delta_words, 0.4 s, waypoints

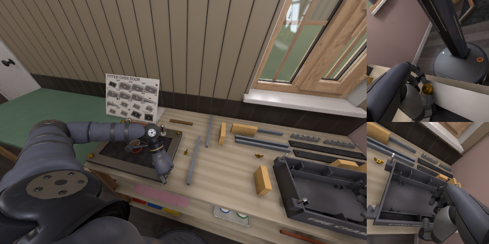R 502 417 92, 0 100 0, 60 0 80, 18, tips 17 24 106, 17 70 107, 7 44 74, -10 40 66, -21 39 60. L -101 572 256, -1 100 0, -48 0 88, 15, tips 17 -26 107, 18 -67 108, 6 -45 62, -10 -42 56, -22 -42 51. Base. Head 28 42. Camera 598, 0 67 74, 100 0 0

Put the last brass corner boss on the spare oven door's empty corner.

R right 0 close 1t500500500i500500500m500500500r500500500l500500500 L up 2 ccw 1 open 4t500502500i499496500m500501501r500499499l501501501 B500500500 E499500
